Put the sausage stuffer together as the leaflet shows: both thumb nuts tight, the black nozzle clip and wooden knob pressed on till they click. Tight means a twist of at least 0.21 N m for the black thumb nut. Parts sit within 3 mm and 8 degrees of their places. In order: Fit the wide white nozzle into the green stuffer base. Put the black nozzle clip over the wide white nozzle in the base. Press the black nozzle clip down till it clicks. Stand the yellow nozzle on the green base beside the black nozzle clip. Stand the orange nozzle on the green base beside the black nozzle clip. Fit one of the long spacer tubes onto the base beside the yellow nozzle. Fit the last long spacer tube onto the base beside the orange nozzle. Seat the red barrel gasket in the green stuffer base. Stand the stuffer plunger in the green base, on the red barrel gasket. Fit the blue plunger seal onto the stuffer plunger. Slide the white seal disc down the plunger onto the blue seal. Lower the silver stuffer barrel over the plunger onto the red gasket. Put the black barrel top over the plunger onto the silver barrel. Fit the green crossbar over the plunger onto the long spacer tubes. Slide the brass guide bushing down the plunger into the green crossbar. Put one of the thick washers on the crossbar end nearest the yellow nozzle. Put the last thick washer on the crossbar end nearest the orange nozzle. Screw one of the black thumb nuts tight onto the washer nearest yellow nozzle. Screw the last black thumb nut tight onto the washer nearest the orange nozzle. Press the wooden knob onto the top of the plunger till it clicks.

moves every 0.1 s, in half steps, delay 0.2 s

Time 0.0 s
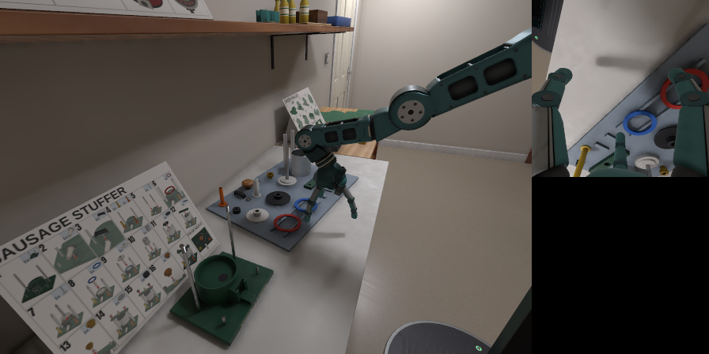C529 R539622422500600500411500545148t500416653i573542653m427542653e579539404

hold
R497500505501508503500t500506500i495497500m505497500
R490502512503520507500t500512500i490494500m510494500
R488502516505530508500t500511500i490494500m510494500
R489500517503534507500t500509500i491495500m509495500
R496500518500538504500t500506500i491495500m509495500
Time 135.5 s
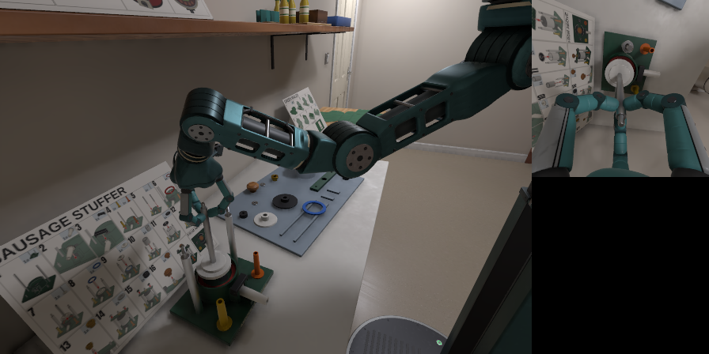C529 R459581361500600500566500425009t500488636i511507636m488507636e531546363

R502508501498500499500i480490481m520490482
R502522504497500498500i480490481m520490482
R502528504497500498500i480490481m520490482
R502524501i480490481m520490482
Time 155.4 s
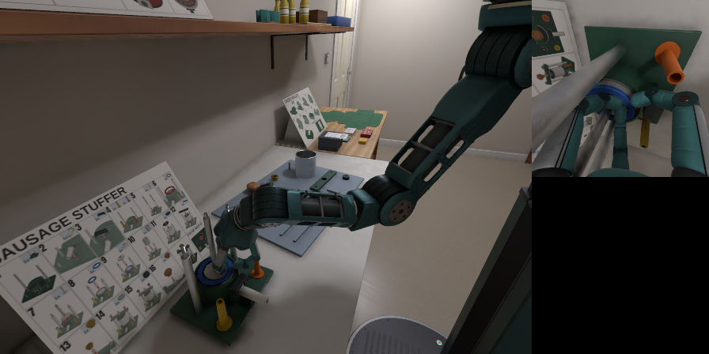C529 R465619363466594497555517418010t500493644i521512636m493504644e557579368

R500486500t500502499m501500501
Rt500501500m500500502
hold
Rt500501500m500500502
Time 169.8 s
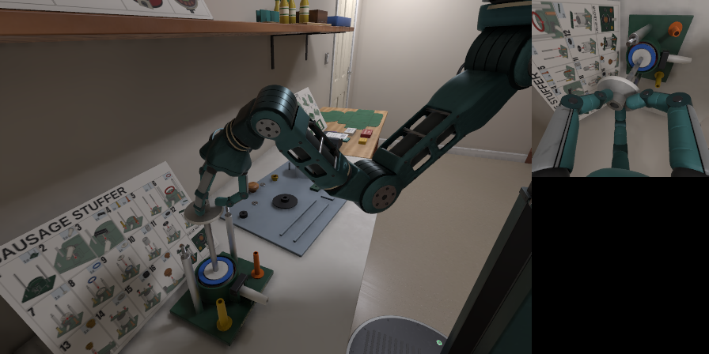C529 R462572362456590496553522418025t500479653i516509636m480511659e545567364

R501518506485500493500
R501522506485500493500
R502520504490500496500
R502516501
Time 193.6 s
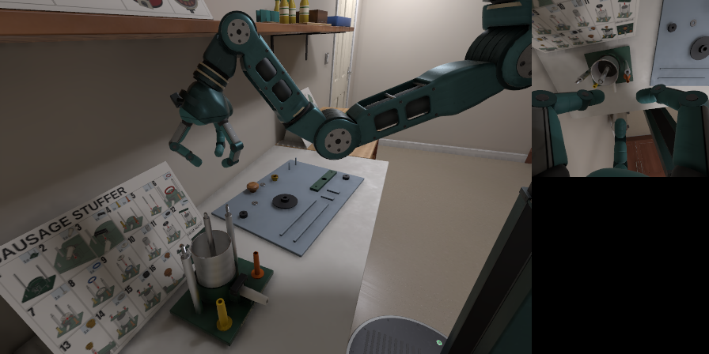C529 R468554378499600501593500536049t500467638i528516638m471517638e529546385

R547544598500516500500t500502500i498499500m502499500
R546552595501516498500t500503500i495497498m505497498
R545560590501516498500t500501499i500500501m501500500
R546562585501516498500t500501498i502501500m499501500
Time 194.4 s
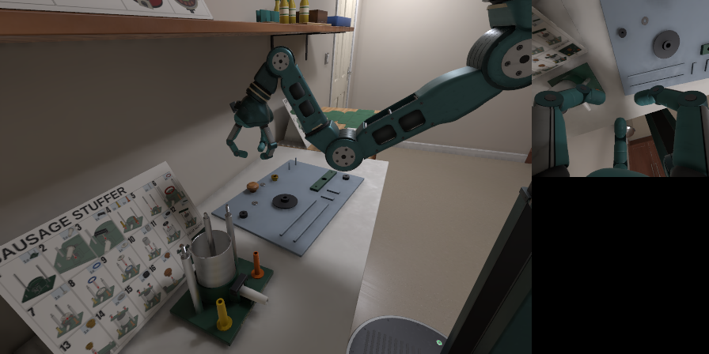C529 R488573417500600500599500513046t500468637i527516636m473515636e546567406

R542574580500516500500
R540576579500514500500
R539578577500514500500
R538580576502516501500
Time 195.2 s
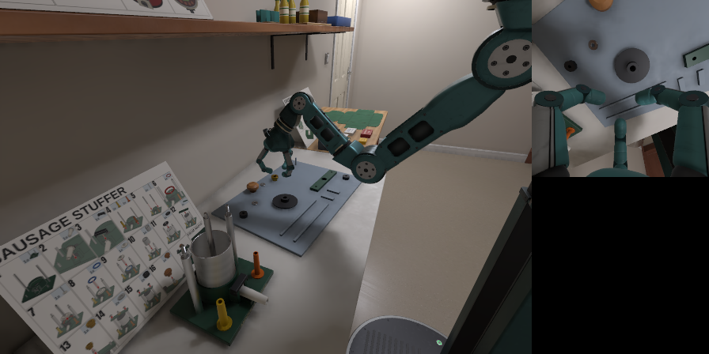C529 R504605449500600499600500491046t500468637i527516636m473516636e568581413

R505566510503508499500
R502544501
R501526498
R500516500
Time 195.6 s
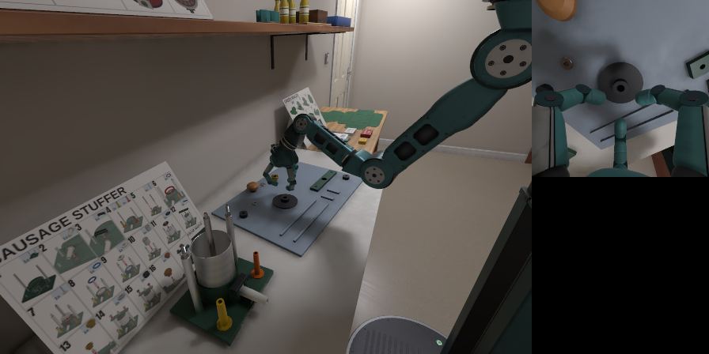C529 R506621454501600500599499484046t500468637i527516636m473516636e572584411

hold
hold
hold
R500522500499502502500i499500500m501500500
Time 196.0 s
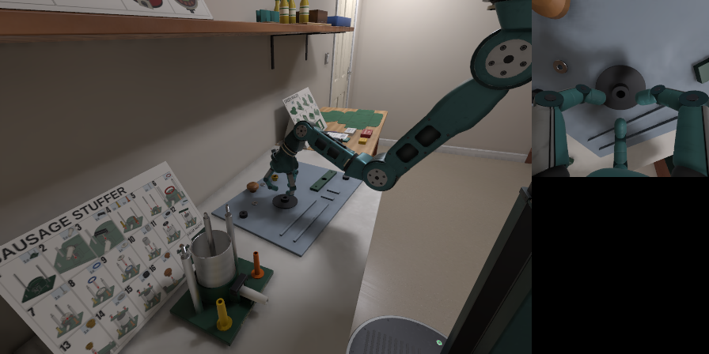C529 R507624454500600500599500484046t500468637i527516636m473516636e573585411

R500542500t500503499i496498498m504498498
R500546500t500499500i499500500m501500500
R500536500t500503498i496497498m504498498
R500526500t500501500i500500501m499501501
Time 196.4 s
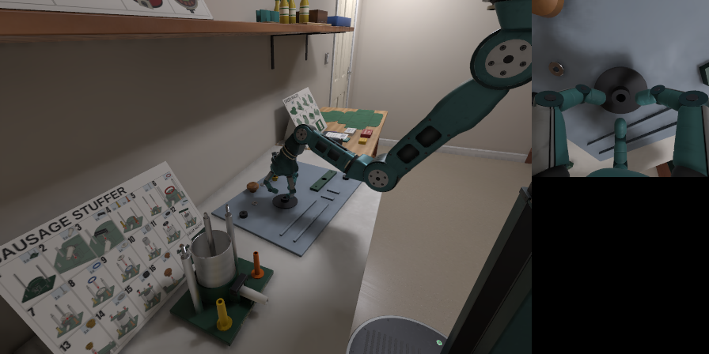C529 R507629454500600500599500483043t500470636i526515635m475515635e574585410

R500516500
R500506500t500500501
hold
R500500500
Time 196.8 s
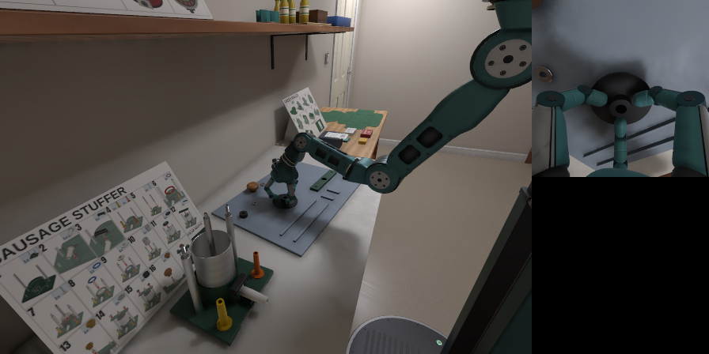C529 R506634454500600500599500483041t500471636i525514636m475515636e574586410

hold
Rt500503500i498499500m502499500
Rt500505500i496498500m504498500
Rt500505500
Rt500504500i496498500m504498500
Rt500503500i496498500m504498500
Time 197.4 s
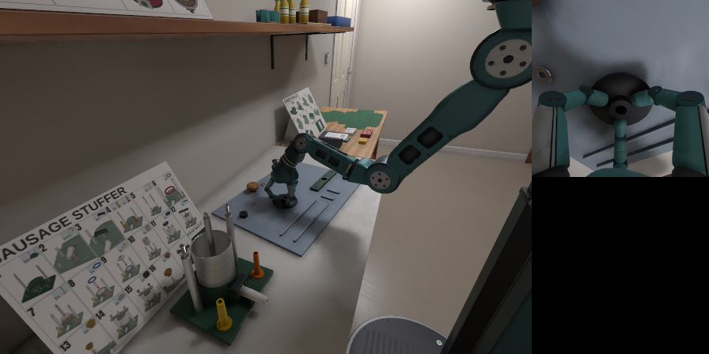C529 R506634454500600500599500483036t500474636i523513636m476514636e574586410

Ri496498500
Rt500503500i499499500m504498500
Rt500499500m501500500
Rt500501498i496498497m504498497
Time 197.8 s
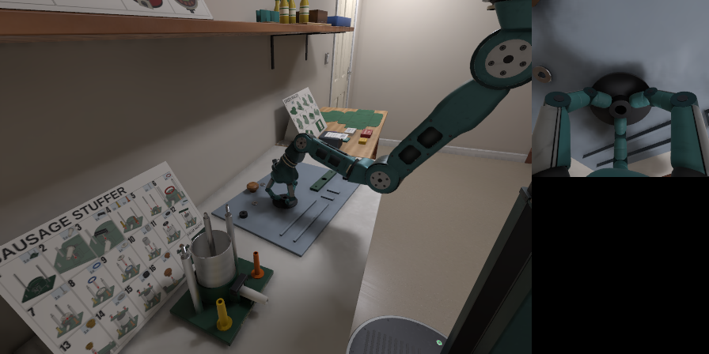C529 R507634454499600500599500483029t500478637i520511637m480512637e574586410

Rt500504497i491495495m508496495
Ri492496496m507496496
hold
hold
R500474500
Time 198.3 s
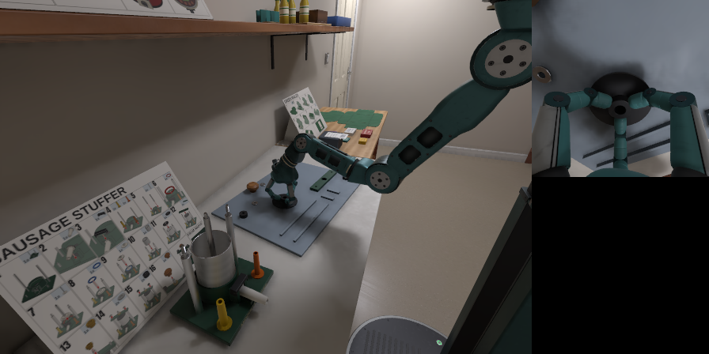C529 R506634454500600500599500483027t500478636i518511636m481511635e574586410

R497448493500498500500i493496496
R484432469502492501500t500504498m507496496
R469430440500486500500t500505497i492495495m508495495
R461428423501484498500t500506497m509495495
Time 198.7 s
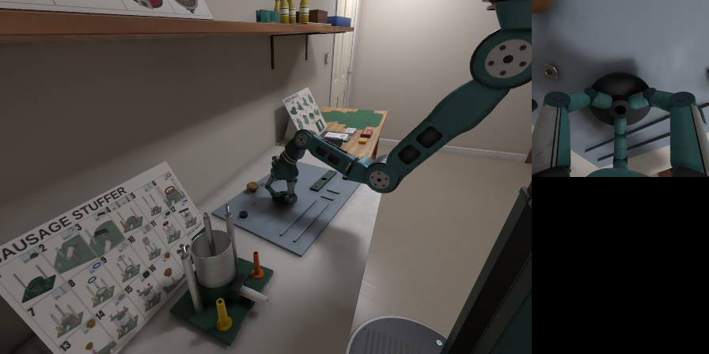C529 R506628453499600500599501484027t500478636i518511636m481511635e573585409

R456430416499484497500
R457434414498484499500i491494494
R454434415498484499500t500505497
R456434416500484500500
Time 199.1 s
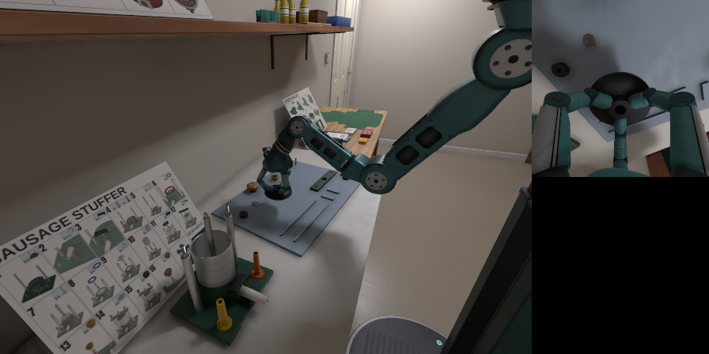C529 R498613437500600501600500495026t500478635i518511636m481511635e566583405

R455432413500482500500
R455432413498482499500
R455434413498482499500
R457436414498482499500
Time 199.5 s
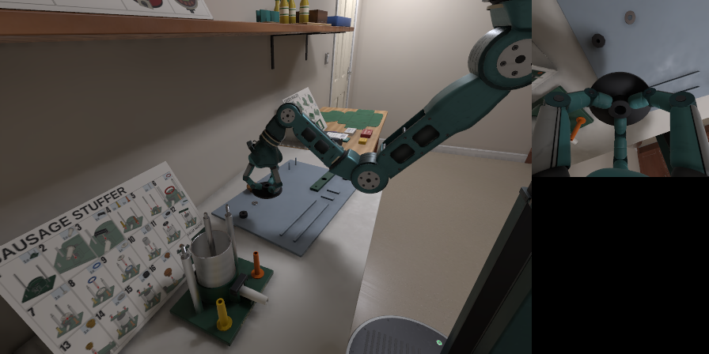C529 R489599420500600501600500508026t500478635i518511636m481511635e556578401

R455436413500482500500
R454436412499484502500
R455440410499484502500
R455444410498482499500
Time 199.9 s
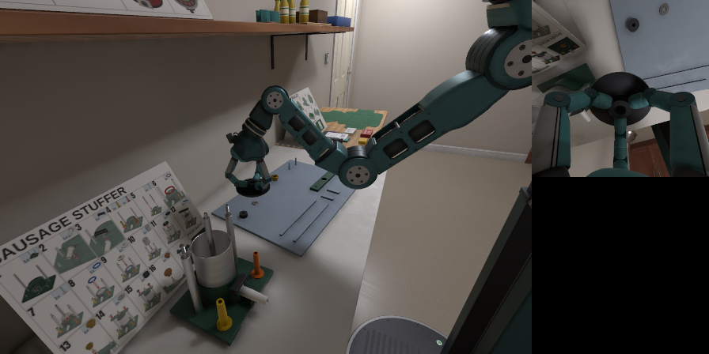C529 R479586401500600501598500520026t500478635i518511636m481511635e545569394

R454446407498482499500
R451452405500482500500
R451458405499484502500
R454472407499484502500
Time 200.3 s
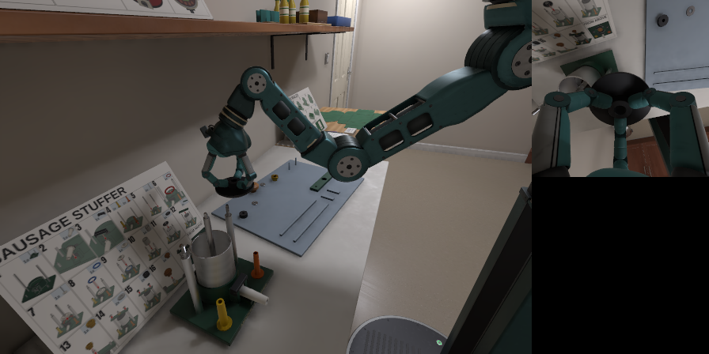C529 R470575382500600500595500532026t500478635i518511636m481511635e535558384

R458486417499486502500
R469504440499488502500
R482516468499492502500
R493520489
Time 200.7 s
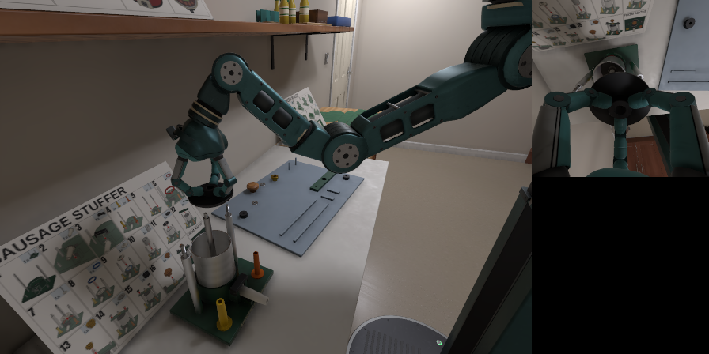C529 R460570364500600500591500542026t500478635i518511636m481511635e530549376

R498514499
hold
R502502501
hold
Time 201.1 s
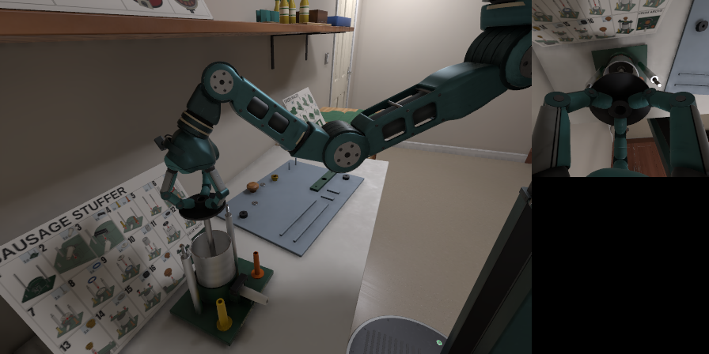C529 R459573361500600500589500545026t500478635i518511636m481511635e531550375

hold
R502512501
R501524503502500501500
R501526503
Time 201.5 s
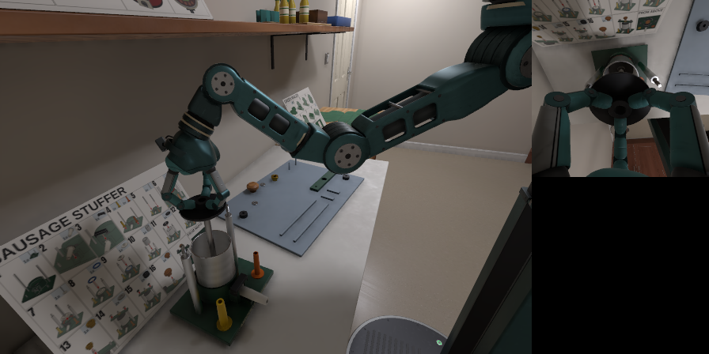C529 R459574361500600500589500545026t500478635i518511636m481511635e531551375

R502520501
R502516501
R500512500
R500506500
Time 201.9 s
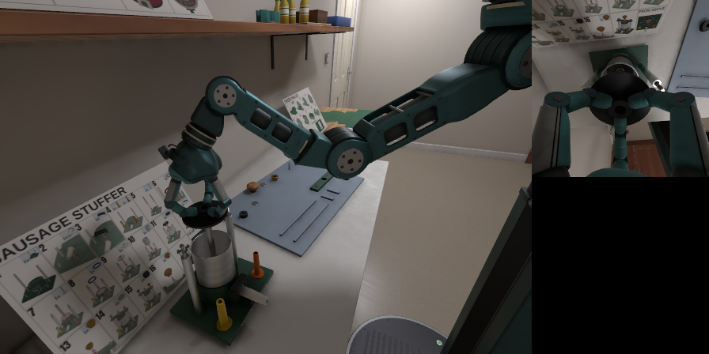C529 R459579362500600501589500545026t500478635i518511636m481511635e533553375

hold
hold
R500518500i491494494m509494494
R500540500
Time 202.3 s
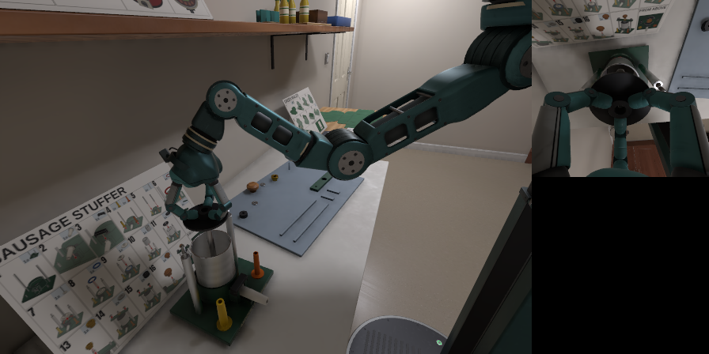C529 R459580362499600501589500545026t500478635i518511636m481511635e533554375

R500558500
R500560500i491494494m508494494
R500550500i491494494m508494494
R500536500i491494494m508494494
